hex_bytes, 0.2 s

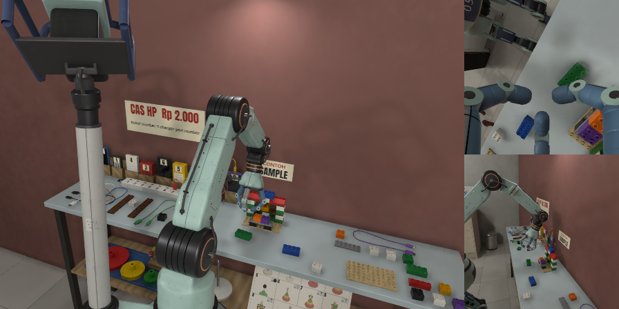R 80 689 1071, -14 92 -37, 33 40 86, 27, tips 0 -21 133, 19 11 133, -18 11 133. Base. Camera 829, 1 39 92, 100 -4 0

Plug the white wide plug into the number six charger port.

800800800800800800D0D80080080080080080080080080084D93F7FF
